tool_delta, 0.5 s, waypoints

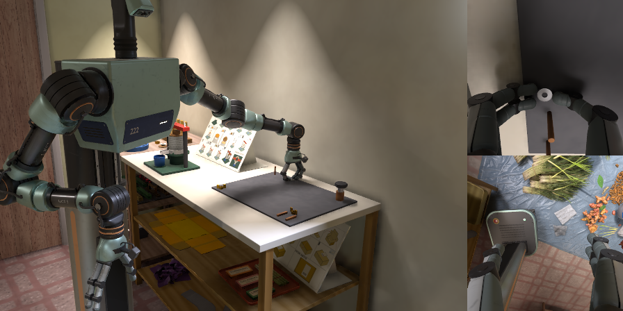R -301 601 887, -2 100 -6, -42 -6 -90, 126, tips 0 -75 146, 12 74 147, -12 74 147. L 272 598 1735, 0 100 0, -81 0 -58, 21, tips 0 19 129, 12 -19 130, -12 -20 130. Base. Camera 1426, 0 27 96, 100 -1 0

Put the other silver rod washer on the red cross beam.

R500500500t500500500i500500500m500500500 L500500501500500500488t500496500i500509500m500509500
